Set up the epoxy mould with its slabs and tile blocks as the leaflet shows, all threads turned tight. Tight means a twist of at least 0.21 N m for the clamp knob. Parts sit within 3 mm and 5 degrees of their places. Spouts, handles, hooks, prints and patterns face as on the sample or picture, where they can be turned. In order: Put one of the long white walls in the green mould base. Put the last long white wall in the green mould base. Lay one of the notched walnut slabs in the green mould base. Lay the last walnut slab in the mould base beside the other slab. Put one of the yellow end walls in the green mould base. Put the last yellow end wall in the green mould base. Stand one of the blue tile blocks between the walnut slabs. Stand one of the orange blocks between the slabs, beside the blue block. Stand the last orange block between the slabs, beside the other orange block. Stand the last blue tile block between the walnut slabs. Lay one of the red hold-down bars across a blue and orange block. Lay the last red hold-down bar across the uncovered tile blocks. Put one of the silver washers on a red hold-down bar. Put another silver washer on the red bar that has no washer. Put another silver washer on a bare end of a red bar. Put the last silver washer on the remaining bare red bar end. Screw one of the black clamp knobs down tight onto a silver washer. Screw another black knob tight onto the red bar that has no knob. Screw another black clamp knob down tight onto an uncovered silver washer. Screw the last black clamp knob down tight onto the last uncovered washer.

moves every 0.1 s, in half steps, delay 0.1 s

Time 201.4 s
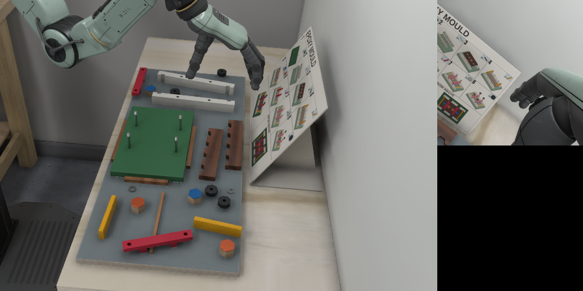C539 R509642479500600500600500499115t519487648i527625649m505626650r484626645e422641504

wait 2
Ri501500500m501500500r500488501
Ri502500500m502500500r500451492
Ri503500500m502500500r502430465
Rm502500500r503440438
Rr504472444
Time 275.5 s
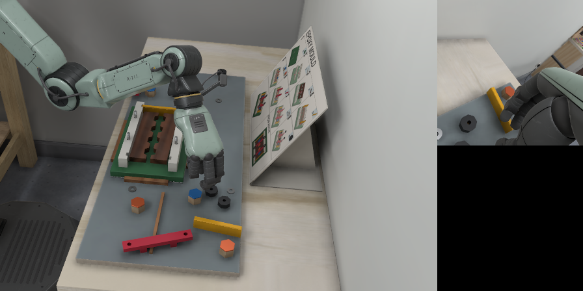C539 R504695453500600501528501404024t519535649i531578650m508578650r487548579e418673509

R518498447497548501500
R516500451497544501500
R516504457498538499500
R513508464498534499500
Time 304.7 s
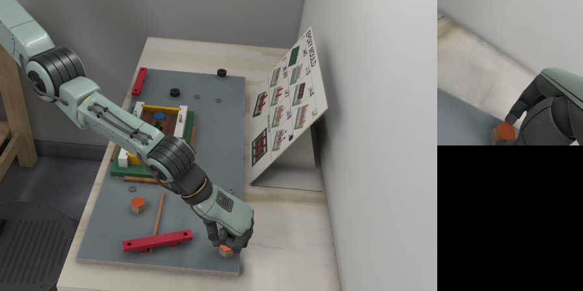C539 R517712421500600500598500479013t520533649i520578650m508552582r487549573e420647477

R498432506
R495418513t501512497m500500497r500501497
R488432527502498501500
R480458542m500501498r500501498
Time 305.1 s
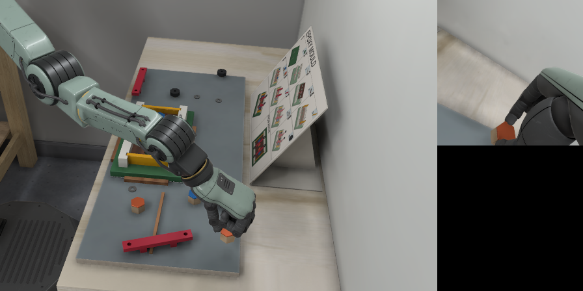C539 R516699422501600500598499479013t520533649i520578650m508552578r487550570e419650478

R475474550501498503500
R470484562499496502500t501511497m500501499r500501499
R466494573
R463500582502496501500
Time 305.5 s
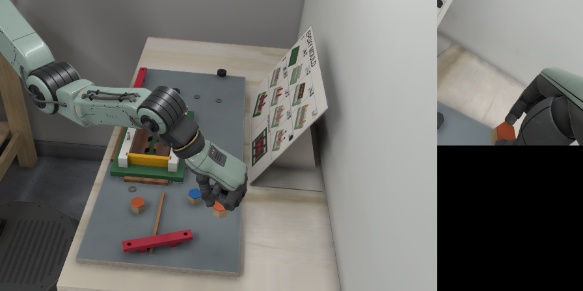C539 R511691433500600499598499480014t520533649i520578650m508554576r487551568e415661485

R458502589502494501500
R456502594501494503500
R455502596
R455502596503496503500
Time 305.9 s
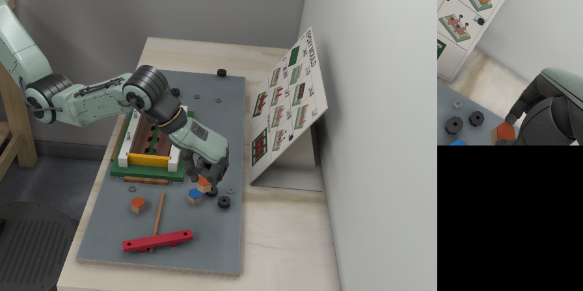C539 R501691452501600499599499483014t520533649i520578650m508554576r487551568e408676495

R456502594503494503500
R456500594502494501500
R456502594502494501500
R455502596
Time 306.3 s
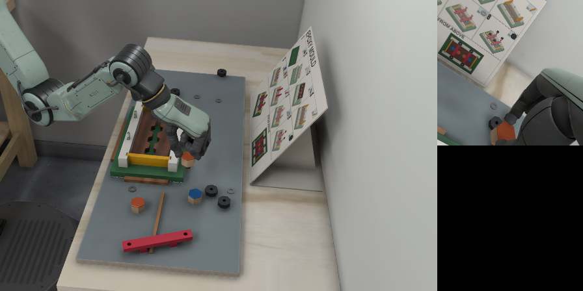C539 R491691472501600499599499486014t520533649i520578650m508554576r487551568e401686506

R455500596501496503500
R456502594501494503500
R456502594
R456502594501494503500
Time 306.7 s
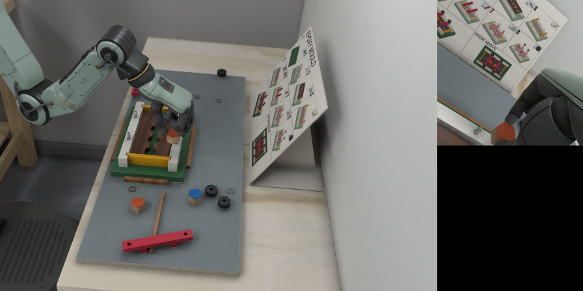C539 R481691493501600499599499489014t520533649i520578650m508554576r487551568e393693517

R456502594501494503500
R462512584
R473530560502496501500
R485542535
